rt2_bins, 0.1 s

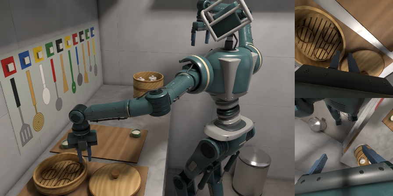R 277 -79 451, 0 0 -100, 0 100 0, 110. L 124 746 89, -1 0 -100, -40 -92 0, 24. Base. Camera -636 999 711, 73 -55 -41, -60 -80 1

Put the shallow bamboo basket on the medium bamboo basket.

0 128 128 128 128 128 128 0 128 128 118 128 128 128 198 128 128 128
